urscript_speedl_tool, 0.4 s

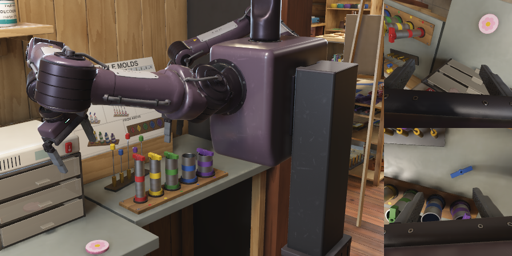R -67 503 1575, -8 100 4, 40 0 92, 82. L -296 415 1160, 24 91 33, -47 41 -78, 110. Base. Camera 654, 0 29 96, 100 1 0

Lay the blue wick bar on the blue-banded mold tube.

speedl(in_tool([0.016, 0.089, 0.182, 0.03, -0.17, -0.55]), a=5) # right
rq_move(65) # right
speedl(in_tool([-0.001, 0.000, 0.000, 0.00, 0.00, 0.00]), a=5) # left
rq_move(0) # left
set_base([0.000, 0.000, 0.000])
